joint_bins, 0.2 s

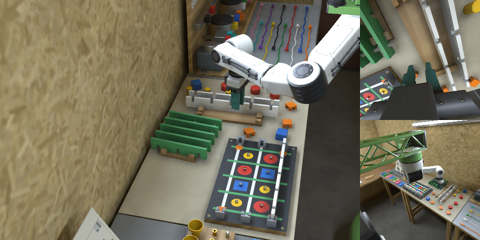R joints -68 68 100 105 -66 -87 -26, 725 73 92, 0 0 -100, -23 -97 0, 26. Torso joints 553. Base. Camera 474 1520 1081, 25 -77 -59, -96 -28 -4

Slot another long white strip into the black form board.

148 123 121 117 131 125 95 70 129 128 128 128
